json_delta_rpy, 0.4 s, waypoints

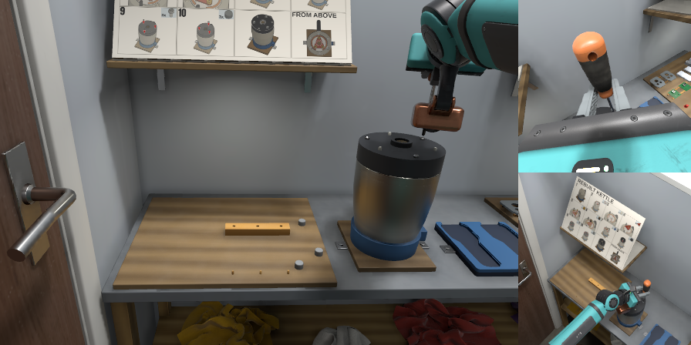R 516 43 354, 91 -9 -40, -9 -100 0, 26. Base. Camera -226 185 451, 89 22 -41, 25 -97 3

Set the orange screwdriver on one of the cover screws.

{"arm": {"position": {"x": -0.2, "y": -0.2, "z": -7.7}, "rotation": {"roll": 0.0, "pitch": 0.0, "yaw": -0.2}, "grip": 0.15}}
